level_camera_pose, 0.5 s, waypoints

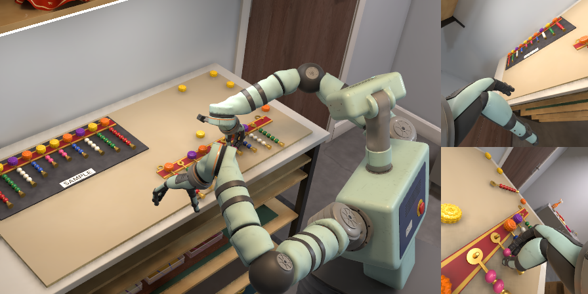R 148 1203 1567, 0 100 0, 63 0 77, 14, tips 14 25 105, 17 53 105, 3 51 106. L -13 1046 1110, 0 100 0, 97 0 -25, 81, tips 13 10 103, 18 -89 104, 3 -90 105. Base. Camera 1227, 5 61 79, 100 -9 0
R537801642500600500563500577014t500500500i500500500m500500500 L497762528500600500597500475081t500500500i500500500m500500500 B500500500

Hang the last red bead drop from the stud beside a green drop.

R538791647501600500555500583034t500490499i500509500m500511499
